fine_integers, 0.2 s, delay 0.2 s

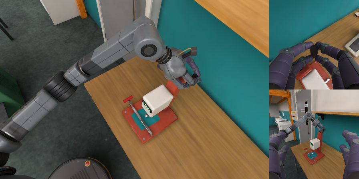R 417 -299 1451, 63 78 -7, 78 -62 4, 151, tips 22 -87 176, 22 87 176, -22 87 176, -22 -87 176. L 856 43 1305, 58 -46 -67, -62 -78 0, 4, tips 22 12 176, 22 -11 176, -22 -12 176, -22 12 176. Camera 473 -88 1845, 27 36 -89, 83 -56 3
41703,-29908,145089,-17486,-8853,-16658,15130,2211,-8740,17601,2211,8720,17607,-2211,8719,17607,-2211,-8719,17607,85611,4346,130526,25034,-8742,11056,376,2216,1193,17615,2211,-1103,17588,-2211,-1233,17592,-2211,1229,17622

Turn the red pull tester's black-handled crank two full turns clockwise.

41726,-29897,145088,-17487,-8857,-16657,15130,2211,-8739,17601,2211,8718,17607,-2211,8718,17607,-2211,-8718,17607,82617,5331,130546,25024,-8736,11080,741,2219,1465,17618,2211,-1202,17685,-2211,-1342,17689,-2211,1321,17719
